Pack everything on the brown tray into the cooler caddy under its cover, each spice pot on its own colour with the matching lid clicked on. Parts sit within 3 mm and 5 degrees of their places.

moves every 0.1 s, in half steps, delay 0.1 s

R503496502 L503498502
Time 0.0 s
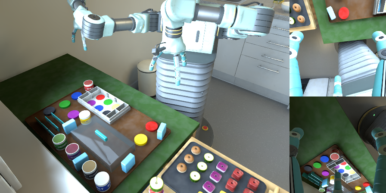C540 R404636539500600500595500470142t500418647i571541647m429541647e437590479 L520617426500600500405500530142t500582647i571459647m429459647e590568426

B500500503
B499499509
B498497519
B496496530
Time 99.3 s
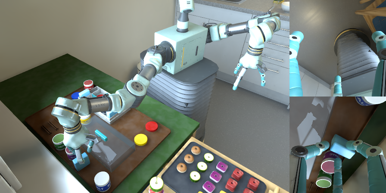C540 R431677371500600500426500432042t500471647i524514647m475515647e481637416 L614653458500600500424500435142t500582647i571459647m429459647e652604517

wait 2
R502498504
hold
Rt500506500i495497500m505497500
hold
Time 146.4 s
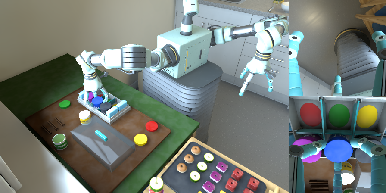C540 R430679455503600502536501407056t500465646i533518646m469518646e484596418 L618653447500600500424500435142t500582647i571459647m429459647e655604505

R503492502t500499500i501501500m499501500
R502490504t500497500i502502500m497502500
R502490504
Ri501501500m498501500
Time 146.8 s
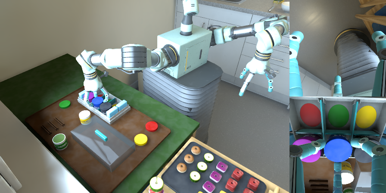C540 R430678455503600502536501407061t500462646i535519646m467519646e484596418 L618653447500600500424500436142t500582647i571459647m429459647e655604505

hold
Rt500499500m499501500
Rt500498500
hold
R500494503
R500480503i500501500e507486508
R504466498498498499500
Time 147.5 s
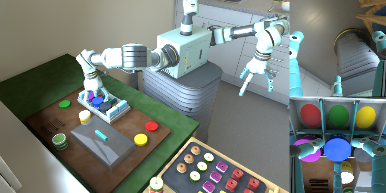C540 R431678455503600502536501407065t500459646i535520646m465520646e484596418 L618653447500600500424500435142t500582647i571459647m429459647e655604505

R525458476498494499500
R552462454500488500500
R578472428500482500500
R594484413500478500500
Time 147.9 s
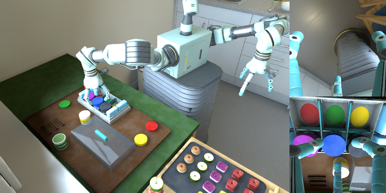C540 R433673452503600502539501408065t500459646i535521646m465520646e490592419 L618653447500600500424500435142t500582647i571459647m429459647e655604505

R602492406499474502500
R603496404497472500500
R603498404497470500500e641510494
R603498404497468500500e635512502
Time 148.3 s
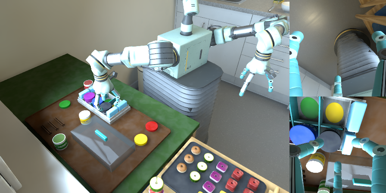C540 R448671438502600502550501413065t500459646i535521646m465520646e510592416 L618653447500600500424500435142t500582647i571459647m429459647e655604505

R604498403497468500500e633516508
R604498403497468500500e628522512
R604498403497468500500e621526517
R604498403497470500500e613528521
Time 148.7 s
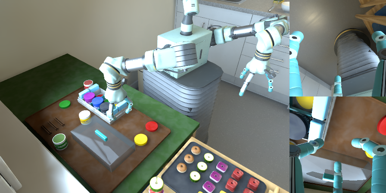C540 R464671423501600501564501423065t500459646i535521646m465520646e530594417 L618653447500600500424500435142t500582647i571459647m429459647e655604505

R602498406497470500500e602528523
R598500411497472500500t500499500i501500500m498501500e591530522
R583506424498476499500e570528517
R564512443498478499500
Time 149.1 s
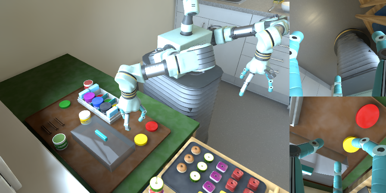C540 R479671408500600500575501434065t500459646i535521646m465520646e547598420 L618653447500600500424500435142t500582647i571459647m429459647e655604505

R541512465
R520506483t500499501
hold
hold
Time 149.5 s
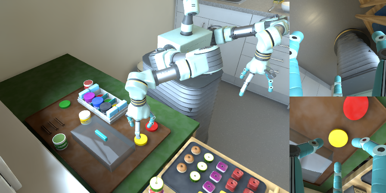C540 R488673400500600500581500441067t500458646i536521646m464521646e553601422 L618653447500600500424500435142t500582647i571459647m429459647e655604505

hold
R485490517500506500500
R467484535500512500500
R441482561500518500500
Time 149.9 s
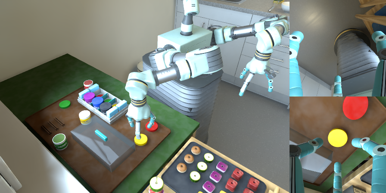C540 R487673401500600500580500441068t500458647i536521646m464521646e553601422 L618653447500600500424500436142t500582647i571459647m429459647e655604505

R420486582500522500500
R404492596500526500500
R398496604500528500500e405472480
R395498606500530500500e393474481
